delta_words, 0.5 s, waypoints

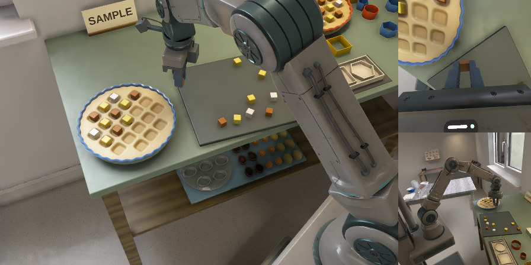R -44 736 696, 0 100 0, 25 0 97, 16. Camera 829, 0 81 58, 100 -1 0

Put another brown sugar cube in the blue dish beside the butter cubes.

R left 97 down 13 near 47 cw 15 close 2
